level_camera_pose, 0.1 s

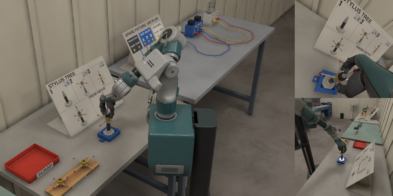R -190 1174 1682, 0 100 -1, -66 1 75, 36, tips 15 22 124, 23 72 126, 7 72 125, -10 40 66, -22 39 59. Base. Camera 1314, 0 54 84, 100 -1 0
R452794670500600499434501575036t500500500i500500500m500500500r500500500l500500500 B500500500

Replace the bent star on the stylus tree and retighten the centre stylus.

R452793671501600499468501595022t500508501i500490500m500491500
